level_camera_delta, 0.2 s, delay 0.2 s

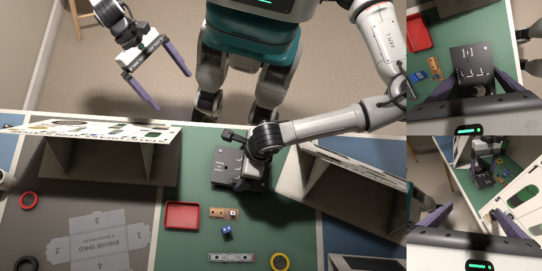R -92 871 486, 54 72 -43, -62 0 -78, 128. L 109 982 285, -14 99 2, 18 0 98, 112. Base. Camera 1023, 0 93 37, 100 0 0

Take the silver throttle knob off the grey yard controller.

L491489510500498500490 B500500500
